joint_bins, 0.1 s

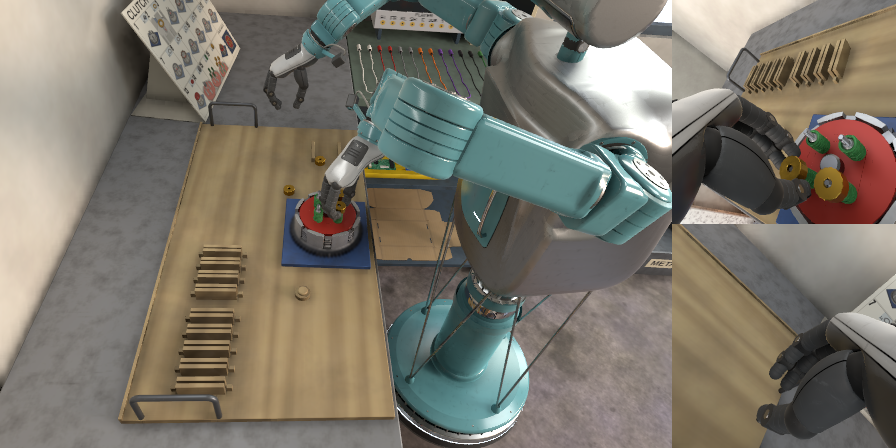R joints 112 61 -105 116 62 -64 62, 537 -270 969, 0 0 -100, 100 1 0, 26, tips 15 26 125, 24 68 125, 6 67 125. L joints 121 6 -111 113 86 -99 152, 430 61 961, 1 1 -100, -65 -76 -1, 20, tips 15 -27 125, 23 -63 125, 6 -62 125. Torso joints 262. Base. Camera 508 676 1552, -8 -69 -72, -100 4 8

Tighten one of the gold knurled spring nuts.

128 128 128 128 128 128 128 70 128 128 128 128 128 128 128 128 128 130 140 126 143 107 142 100 9 128 127 128 128 128 128 128 128 128 128 128 128 128
